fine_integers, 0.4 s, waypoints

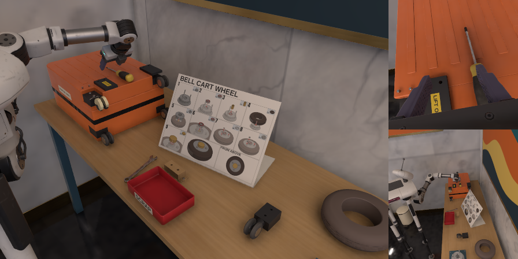R 870 81 281, 32 60 -73, 88 -47 0, 68. Base. Camera -142 -635 745, 79 28 -55, 33 -94 0
86956,8086,28076,-22461,-13419,-8885,6824,0,0,0

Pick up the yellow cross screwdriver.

89542,6107,27391,-18021,-10768,-13726,4894,9,4,0
